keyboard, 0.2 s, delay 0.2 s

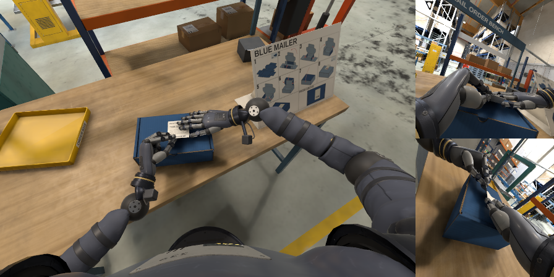R -8 570 379, -30 95 4, -95 -30 12, 31, tips 56 104 75, 27 144 96, 5 155 100, -18 146 97, -40 123 85. L -116 490 317, 65 24 72, 52 56 -65, 0, tips 15 -39 124, 23 -48 125, 6 -50 125, -10 -43 56, -22 -42 51. Base. Head -5 57. Camera 1428, 0 84 54, 100 0 0

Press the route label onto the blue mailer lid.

R> x1 ring 0 -1 1
